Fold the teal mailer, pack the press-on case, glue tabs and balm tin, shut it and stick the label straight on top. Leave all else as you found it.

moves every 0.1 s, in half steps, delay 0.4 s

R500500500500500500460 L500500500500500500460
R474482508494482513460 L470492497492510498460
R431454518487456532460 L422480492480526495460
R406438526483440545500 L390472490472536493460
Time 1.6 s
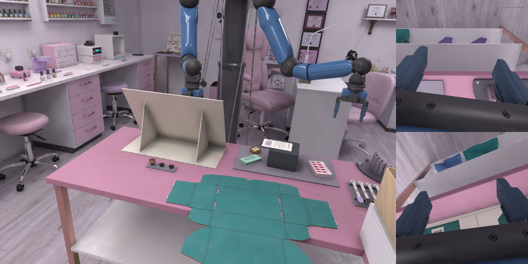C522 R495608570500600500589500454094e488558649 L670596540500600500589500454094e615550597

R397434531483436550464 L381468490469540492500
R397434531483436550500 L383468489469540492500
R399434527480436550500 L384472487470540493500
R399434525480436550500 L385474485470540493500
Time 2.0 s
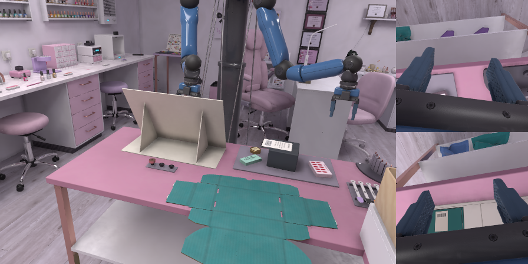C522 R485602572485599492596512474079e487560653 L660594539502600490582493443069e609554601

R399434525482434551500 L385472485469540494500
R402436524483438550500 L390472485469540494500
R409440523483442545500 L397474489472536493500
R416444522483446541500 L405476490474534494500
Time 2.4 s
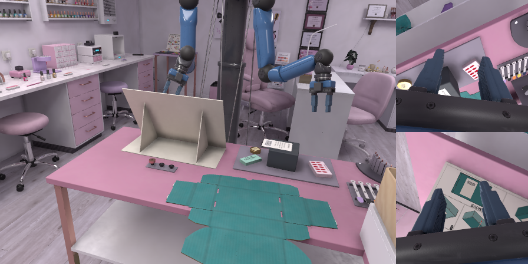C522 R463587579462585465587546516050e485564672 L634587536502594467561473426050e593562615

R423450521484452539500 L414478490478530496500
R431452518486456535500 L421480489479528497500
R442458515488464530500 L419480488478528496500
R465476508493480519500 L404476488474534494500
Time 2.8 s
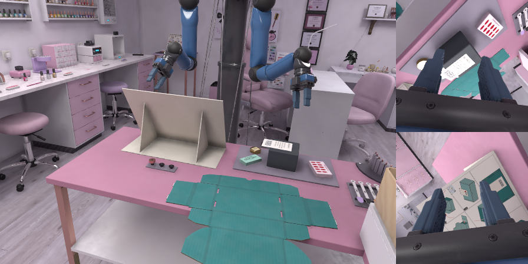C522 R443574584459565436552574542050e487564691 L611581534495585448537453419050e583564628

L391472488470538493500
L386472488469540494500
L386470488469540494500
L387470486470540493500
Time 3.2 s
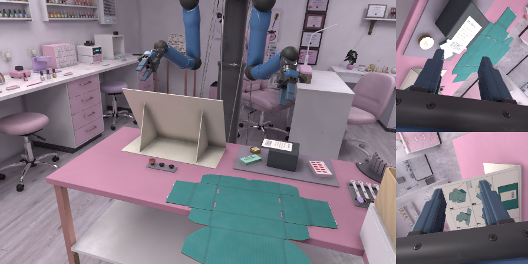C522 R430565587466550420522586545050e494563695 L595577532487577438520441422050e579564637

L385470485469540492500
L385472485469540494500
L400476488473536496500
L443486493484520497500
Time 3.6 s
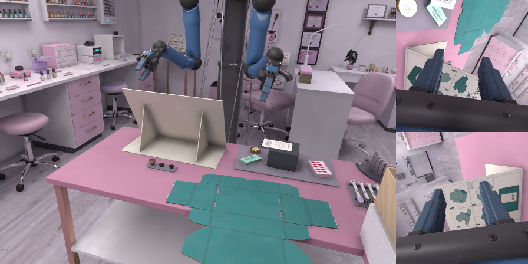C522 R429565588467549419518587545050e495563694 L567570529469562428492423437050e579563645

L483494499
hold
hold
hold
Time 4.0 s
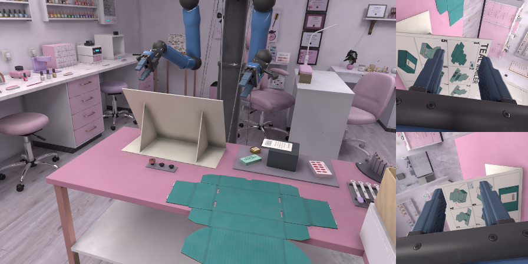C522 R429565588467549419518587545050e495563694 L545565526452549427474413459050e582564644

hold
B503498503
B510494509
B518489517
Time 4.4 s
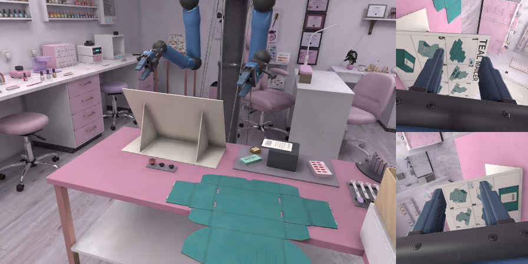C522 R429565588467549419518587545050e495563694 L544564526452548427473413460050e582564644

B526485524
B532482529
B535480531
B535480532
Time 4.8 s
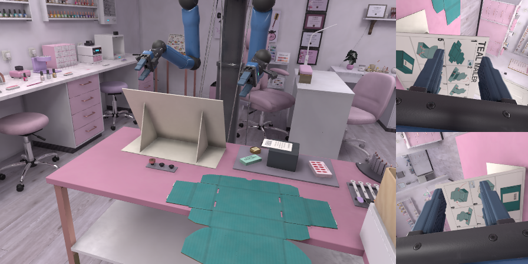C522 R428564584468548418517587545050e493563692 L545564525453548426474412459050e581564643

B533481531
B529483528
B523486523
B516491515
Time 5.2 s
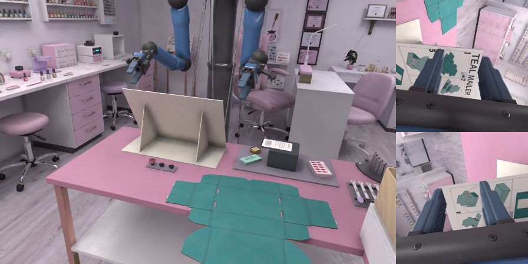C522 R422565565476549416513587547050e479563680 L544565516460549422477413457050e570564638

B508496507
hold
hold
hold
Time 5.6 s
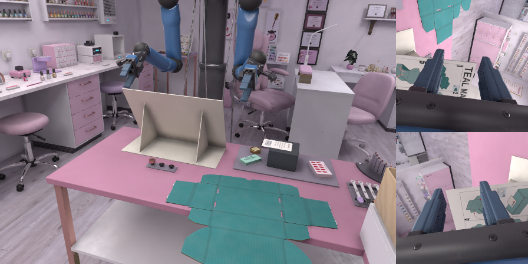C522 R420565548483549415510587548050e466563666 L545565509466549420481413455050e561564632

hold
hold
hold
hold
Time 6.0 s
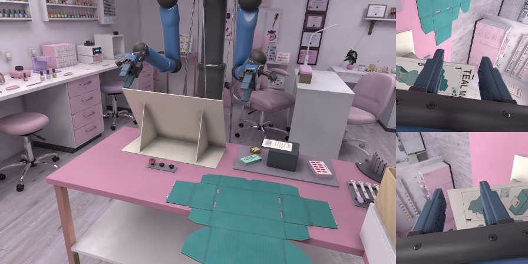C522 R420564547483549414509587548050e464563664 L546564509466548419481412455050e560564631

hold
hold
R502502501 L502502501
R500512500e500512500 L500512500e500512500
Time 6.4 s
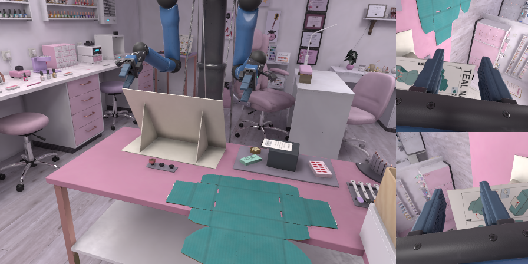C522 R420565547483549414509587548050e464563664 L545565509466549419481413455050e560564631

R498528499e500528500 L498528499e500528500
R498540499e500538500 L498540499e500538500
R500550500e501540503 L500550500e500540504
R502548501e503540504 L500548500e500540504
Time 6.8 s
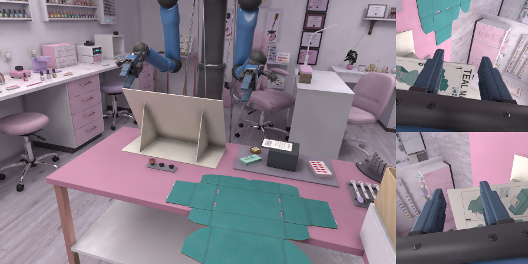C522 R420565547483549414509587548050e464563664 L545565509466548419481412455050e560564631

R502540501e500540500 L502540501e500540500
R499538502e500540500 L500538500e500540500
R500540500e500540500 L500540500e500540500
R500540500e500540500 L500538500e500540500
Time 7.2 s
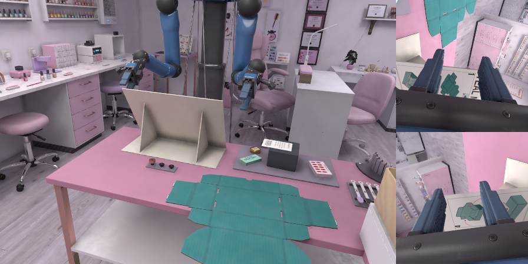C522 R420573547483549414509587548050e464570665 L545573509466548419481413455050e560571632

R500538500e500540500 L500538500e500540500
R500530500e499540497 L500530500e501540498
R500516500e498532495 L499516502e500532496
hold
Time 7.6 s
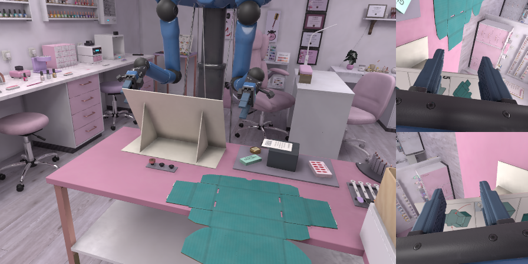C522 R420584547483549414509587548050e464579665 L545584509466548419481413455050e560580632

L500500500
hold
hold
R499504497 L497504496
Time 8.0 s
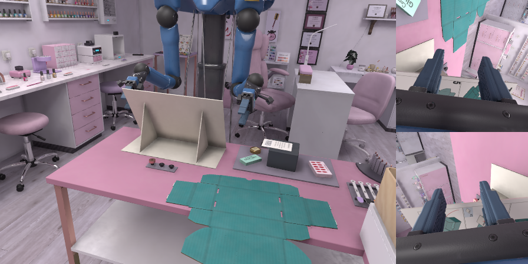C522 R420589547483549414509587548050e464587664 L545589509466548419481413455050e560588631

R496524480 L480524482
R494544462 L461544466500502500500
R498548457 L452546466
R504538464498502499500 L455536474500502500500
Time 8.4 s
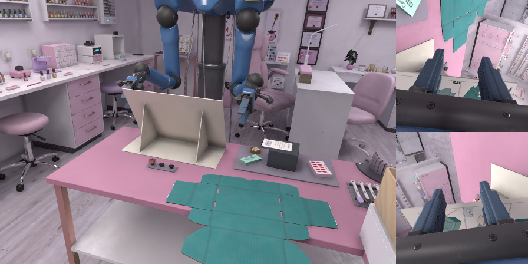C522 R420589547483549414509587548050e464588664 L545589509466548419481413455050e560588631

R515520478 L460522490
R523508489500500500500 L466510502
R520502494 L477502507
R515500496 L486500507
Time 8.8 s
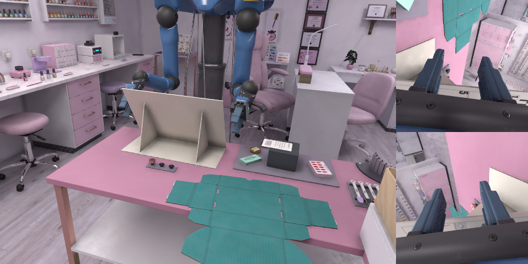C522 R419598539483549414509587548050e462588661 L537597503466549420481413455050e561589628

R512500497 L488500503
R511500496 L488500503
R512500494
hold
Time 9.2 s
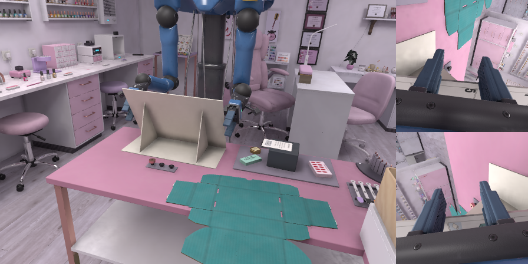C522 R423600536483548414510588547050e461588660 L530600503465548420481413456050e561589627

R512500497
hold
R512496497 L487496505
R509476495 L486476502
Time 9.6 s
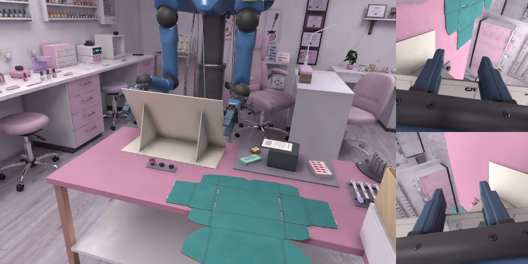C522 R424600536482548414511588547050e460588660 L530600502466548419482412455050e562589627

R506454492 L481454498
R496442480 L473444487
R485442466 L461442475
R471448453 L448448460
R461458442 L437458450
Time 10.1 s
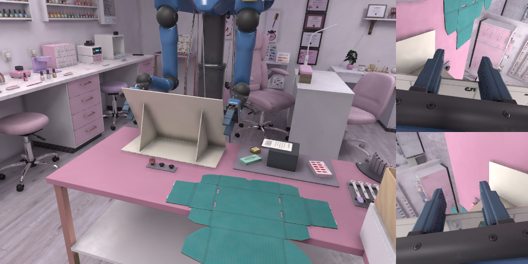C522 R424598536482548414511588547049e460588659 L530598502466548419482412455050e561589626

R454472434 L430472442
R449484429 L425484438
R446492428 L424492435
R447496426 L423496434
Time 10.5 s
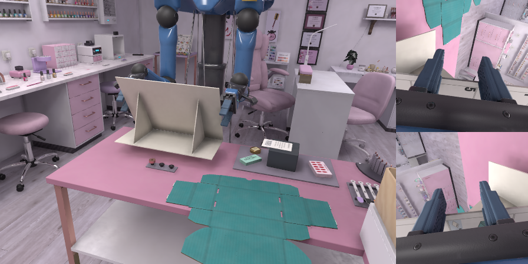C522 R418586530482548414511587547049e456589649 L524586496467548419482413455050e560589616

R445496425 L421496434
R445496425 L421496434
R445496425 L423496434
R446498428 L422496436
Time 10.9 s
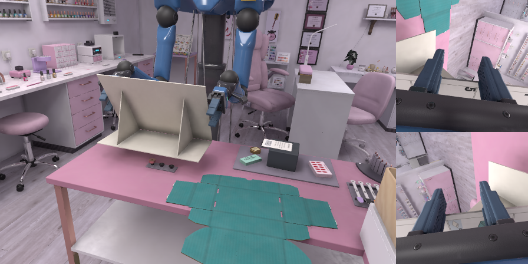C522 R407583518482549414511587547049e448586631 L513582484467549419482413455050e554586599

R446498428 L422498436
R448500429 L424500437
R454510434 L430510442
R461522442 L437520450
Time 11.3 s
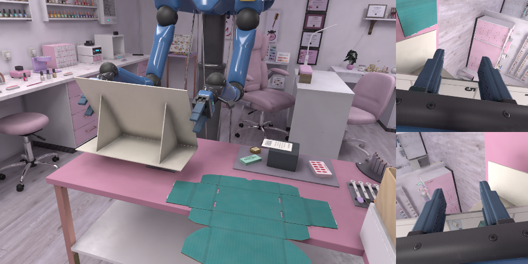C522 R390583500482549414511587547049e438580616 L496583466466549419482413455050e545580584

R470534452 L446532461
R477540460 L453538469
R487542472 L465540481
R497540483 L473538492
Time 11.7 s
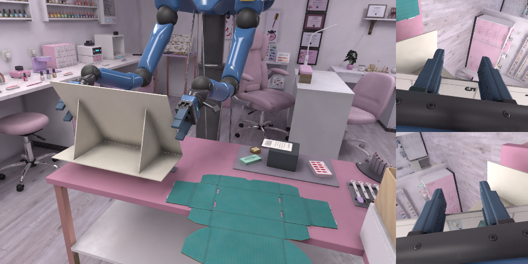C522 R376584485482548414511587547049e428570603 L483584452466549419482413455050e536570570

R504540491 L481538498
R510536494 L488534503
R512522497 L490518506
L490506506
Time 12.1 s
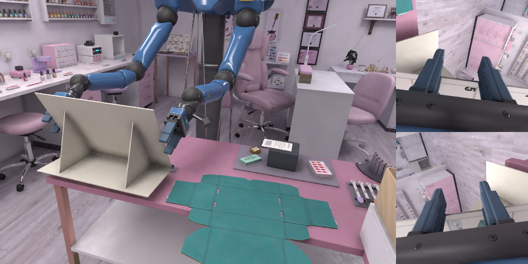C522 R368593477482548414511588547049e422561595 L475593443466549419482413455050e531562562

hold
hold
R496500505 L507498503
R482496516 L526492506
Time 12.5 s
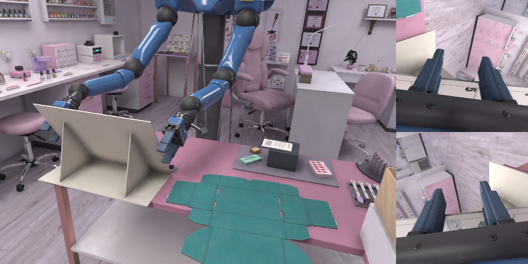C522 R367600476482548414511588547050e421558593 L474600443466548419482412455051e530560561

R473482538 L545478521
R481470559500500500500 L553468547501502498526
R493466585502504492500 L562466569504500497500
R504464604504508482500 L570472582508498497500
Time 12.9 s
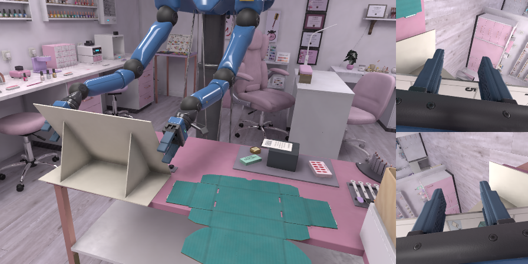C522 R367600476483548414511588547050e420559593 L474600443465548420482412455050e530561561

R511478612509514467500 L576488583512498497500
R512496614513520453500 L583504582518498495500
R512506614515524445500 L584512580520498494500
R513510617517526442500 L587514579520496494500
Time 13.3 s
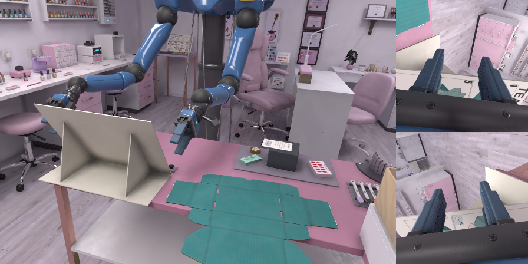C522 R363595489483550415513587548050e421567603 L485594452466550420480413454050e539572572

R515510618518526440500 L588514581520496494500
R517508619518526440500 L587514583520496494500
R517508619518526440500 L586514581520496494500
R515510618518526440500 L586514581520498494500
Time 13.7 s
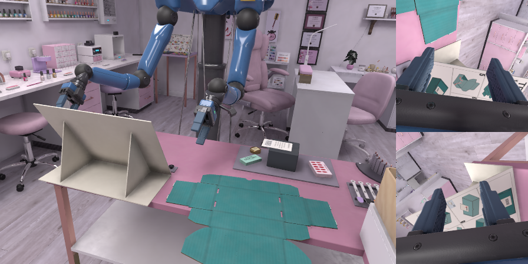C522 R366592514489561422546573550050e426576617 L503593470468560427478420444076e548581585

R515510618518526440500 L588514581523498493500
R514508611516522443500 L588514581523496493500
R509506569510514465500 L588514580520496494500
R502502523504504486500 L588514581520496494500
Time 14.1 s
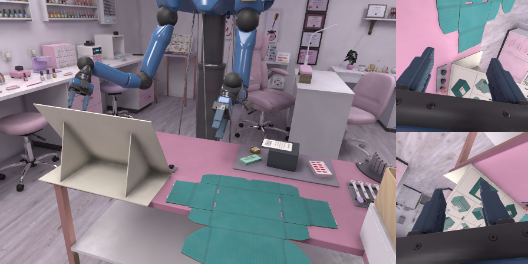C522 R370594540504572431581538544050e427580626 L522596488473571435477430432076e555586597

L588516581521496492500
L580514574520496494500
L549508546513498495500
R500498500 L519504516
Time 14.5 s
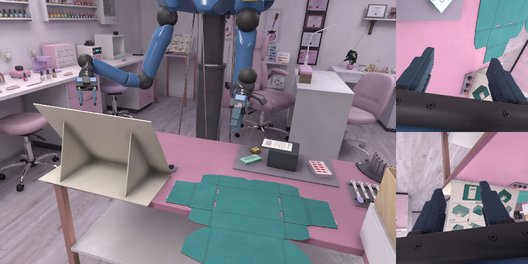C522 R372596561520574436595502531050e426582634 L541599506478582447475442422076e560588608

L504502502503500499500
hold
hold
B501505500
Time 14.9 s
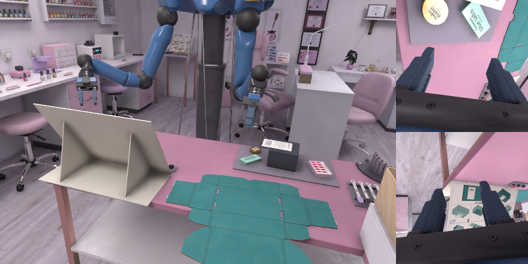C522 R373596561521574437595500532050e426582634 L556601521482588457475454415076e561589615

B502513500
B502523500
B503532500
B505541500
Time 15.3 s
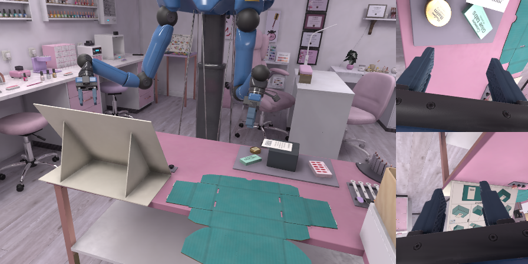C522 R373596561521574437595500532050e426582634 L557602521482589458474455415076e561589615

B506548500
B506553500
B506558499
B506562499
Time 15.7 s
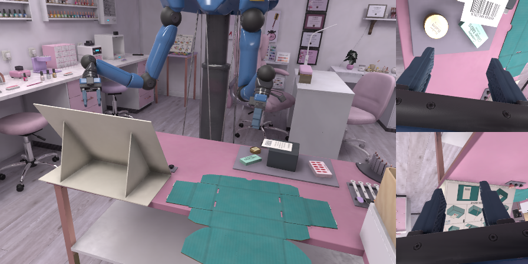C522 R380597558522574437595500532050e434582630 L565601518483589458474455415076e569589611

B507564500
B507565500
B507566500
B507563500
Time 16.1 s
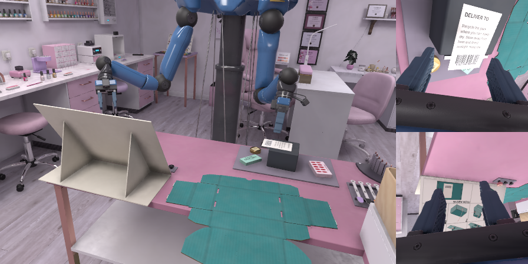C522 R402596549521574437595500532050e456582621 L586602508482589458474455415076e591589602

B507559500
B506555500
B505549500
B505542500
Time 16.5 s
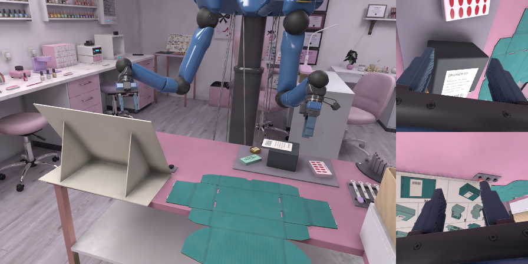C522 R429596538521574437595500532050e482582610 L613602497482589458474455415076e618589591

B504534500
B503526500
B502516500
B501507500
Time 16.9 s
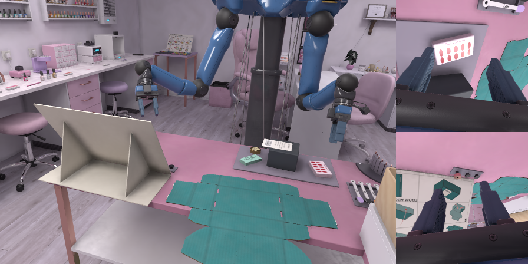C522 R452596528521574437595500532050e505582601 L636602488482589458474455415076e640589582

hold
hold
hold
hold
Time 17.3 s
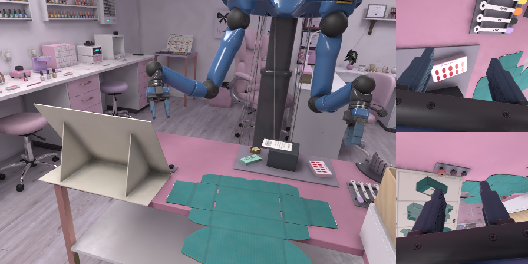C522 R464596523521575437595500532050e516582596 L648602483482589458474455415076e651589577

hold
L495530497515500496500
L488560497528500491500
L486570493531498490500
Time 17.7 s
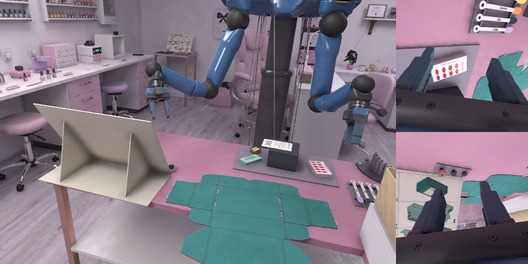C522 R463596524521574437595500532050e516582596 L647601483482589458474455415076e651589577

L486568493533498491500
L488566497531500490500
L490562498528500491500
L492556498526500492500
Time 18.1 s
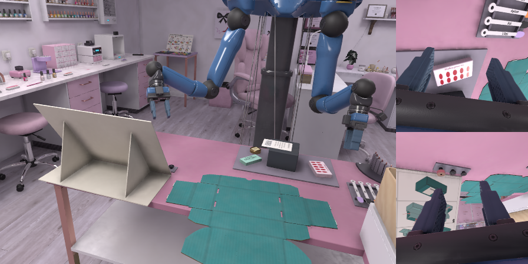C522 R463596524521574437595500532050e516582596 L646608482485593468473465410076e652588573

L493548501523500493500
L497534501
L500518500503500499500
L500510500
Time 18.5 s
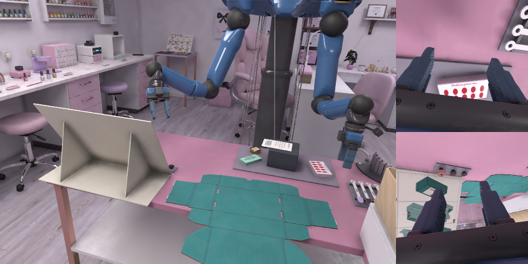C522 R463596524521574437595500532050e516582596 L643622481491599488472486405076e651587564

L500508500
L500506500
hold
hold
